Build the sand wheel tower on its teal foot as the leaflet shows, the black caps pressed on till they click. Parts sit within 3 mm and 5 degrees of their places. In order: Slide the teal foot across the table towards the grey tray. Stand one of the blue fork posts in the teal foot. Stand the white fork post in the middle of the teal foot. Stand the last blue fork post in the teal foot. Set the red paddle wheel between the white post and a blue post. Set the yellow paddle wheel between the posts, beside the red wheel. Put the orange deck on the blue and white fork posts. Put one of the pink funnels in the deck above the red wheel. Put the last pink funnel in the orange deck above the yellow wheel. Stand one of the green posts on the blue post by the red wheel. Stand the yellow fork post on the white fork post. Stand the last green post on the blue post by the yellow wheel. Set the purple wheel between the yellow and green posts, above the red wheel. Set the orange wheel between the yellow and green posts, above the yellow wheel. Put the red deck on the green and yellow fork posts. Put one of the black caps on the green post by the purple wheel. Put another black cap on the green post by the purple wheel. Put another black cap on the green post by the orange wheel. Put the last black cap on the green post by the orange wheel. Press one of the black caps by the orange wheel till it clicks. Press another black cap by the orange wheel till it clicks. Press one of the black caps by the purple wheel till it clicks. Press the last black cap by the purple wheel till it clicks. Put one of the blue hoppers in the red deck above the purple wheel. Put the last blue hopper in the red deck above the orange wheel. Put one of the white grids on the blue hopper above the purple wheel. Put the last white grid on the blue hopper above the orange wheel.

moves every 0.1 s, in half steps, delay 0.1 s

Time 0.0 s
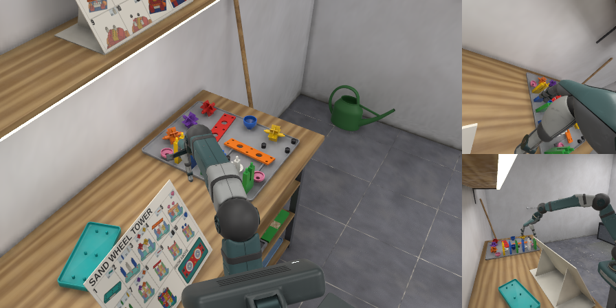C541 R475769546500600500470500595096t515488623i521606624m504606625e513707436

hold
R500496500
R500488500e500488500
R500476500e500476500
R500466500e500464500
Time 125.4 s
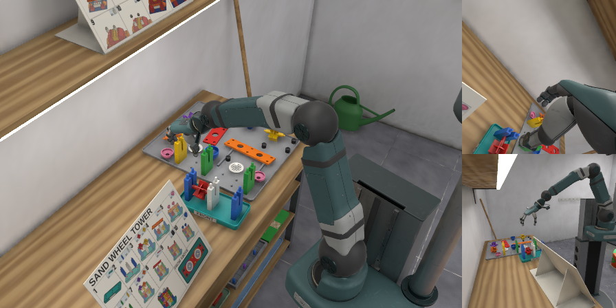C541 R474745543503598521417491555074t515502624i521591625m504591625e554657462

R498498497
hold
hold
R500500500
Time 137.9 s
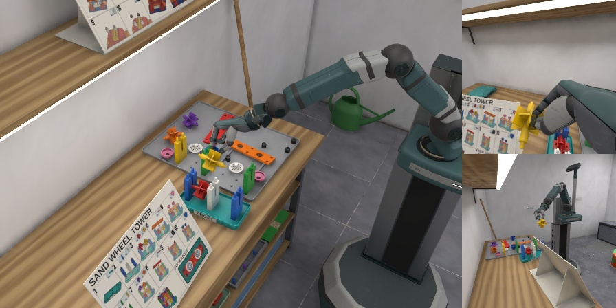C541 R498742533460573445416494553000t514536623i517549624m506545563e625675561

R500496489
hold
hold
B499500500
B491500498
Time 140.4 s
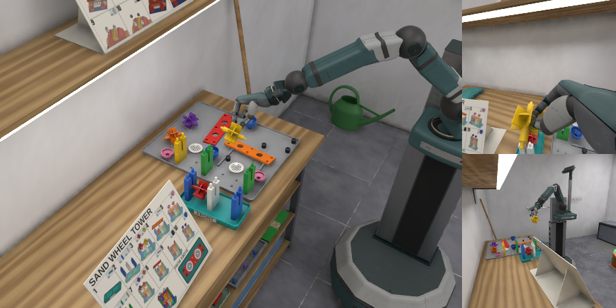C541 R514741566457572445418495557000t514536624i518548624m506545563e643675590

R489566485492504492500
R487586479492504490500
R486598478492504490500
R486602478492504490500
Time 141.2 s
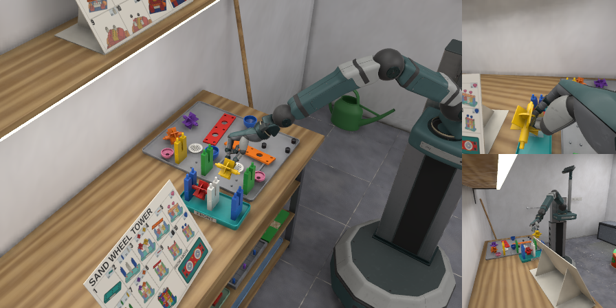C541 R510776558464571440421511561000t514536624i518548624m506545563e629694585

R495560493497502497500
R498542496
R500522500
R501510502
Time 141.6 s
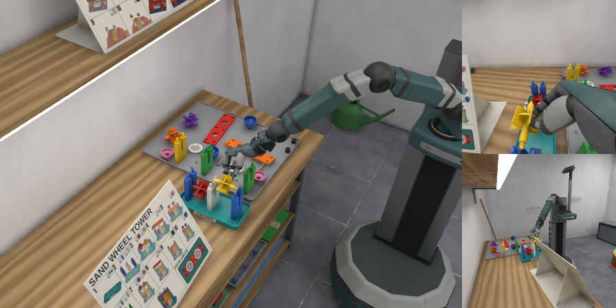C541 R508790556465571439423515561000t514536624i518548624m506545563e625703584

hold
hold
hold
R500500500504498498500
R499500503506496498500
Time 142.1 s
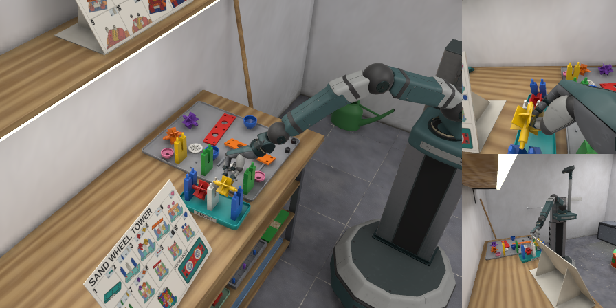C541 R508791556465571439423515561000t514536624i518548624m506545563e624704584

R500498504506496500500
R500500504506496500500
R501512502
R500522500
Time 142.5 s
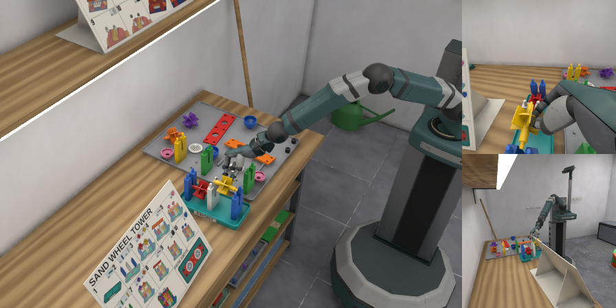C541 R508791557468574441421513560000t514536624i518548624m506545563e624704584

R502518499500500500500
R504508498
R506506498497502499500
R503508497496504500500
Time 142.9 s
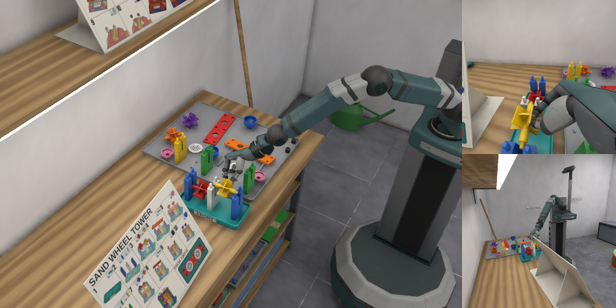C541 R509795557468574441421513559000t514536624i518548624m506545563e623706584

R501508497493506499500
R500510500493506499500
R498518501
R498530501
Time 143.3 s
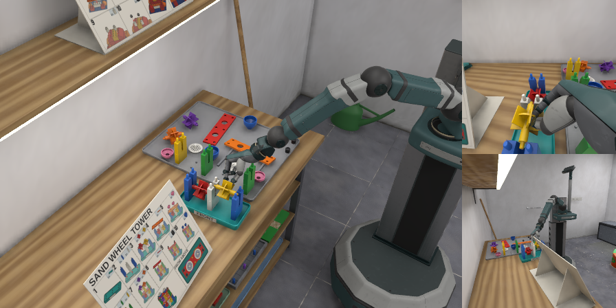C541 R509797556467572439423517562000t514536624i518548624m506545563e623707584

R498536501
R501538502
R501534502
R500532500
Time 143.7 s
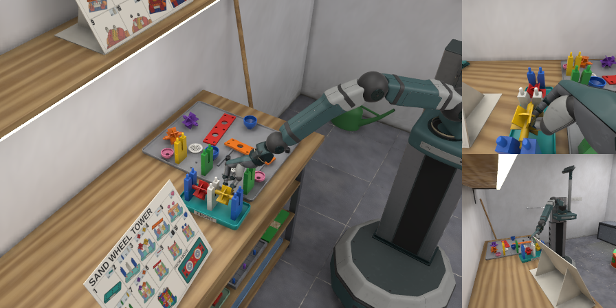C541 R509805556467572439423517562000t514536624i518548624m506545563e621714584

R500518500
hold
hold
hold
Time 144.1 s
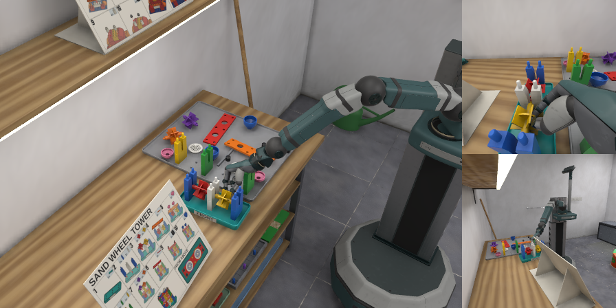C541 R509808556466572439423517562000t514536624i518548624m506545563e621715584

R500500500t503507498i501492497
Rt501502499i500497499
Rt500499500i500501500
Rt500497500i500503500
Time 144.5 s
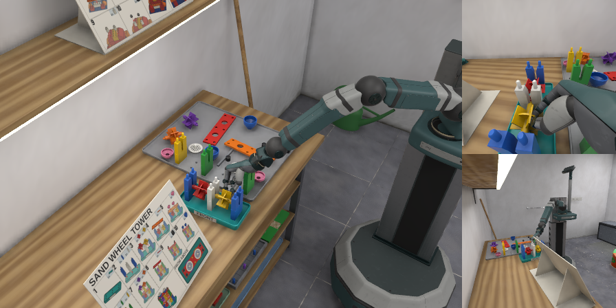C541 R509808556466572439423517562000t515535624i518548624m506545563e621715584

Rt500497500i500504500
hold
Rt500499500i499506500m500500502
Rt501502500i499507501m500500504
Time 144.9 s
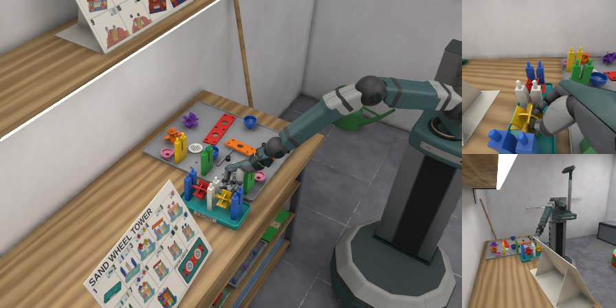C541 R509808556466572439423517562002t514532624i518552624m506545563e621715584

R501498502i499507501m500499504
R506486510i499504501
R512472519503502501500i499503501m500500502
R513458521m500500502
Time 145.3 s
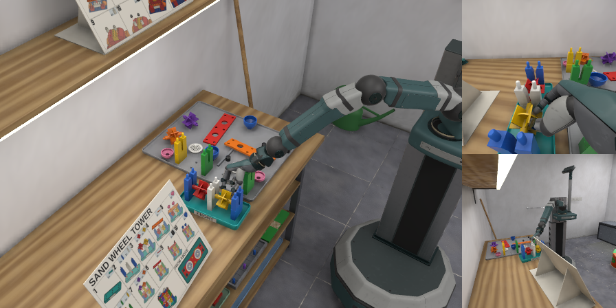C541 R509807557466572439423517562003t515533624i517559625m506544567e621714584

R508452520502500499500t500499500m500500502
R507460538508500499500t500499501m500500502
R510474561512498497500m500500502
R514482581516498496500m500500502
